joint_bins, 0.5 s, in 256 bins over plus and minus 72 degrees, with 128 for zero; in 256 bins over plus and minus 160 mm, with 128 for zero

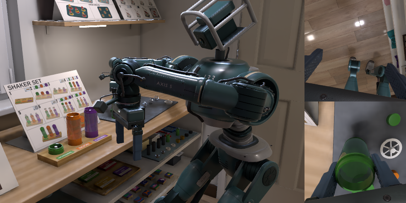R joints 97 112 -92 112 89 -96 34, 253 -544 93, 0 0 -100, -56 -83 0, 57. L joints 107 41 -93 88 103 -99 47, 502 212 199, 0 0 -100, 0 -100 0, 110. Torso joints 270. Base. Camera 799 933 558, -44 -85 -28, -89 45 1

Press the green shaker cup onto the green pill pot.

130 107 144 125 137 111 148 108 128 128 128 128 128 128 128 255 128 128 128 128
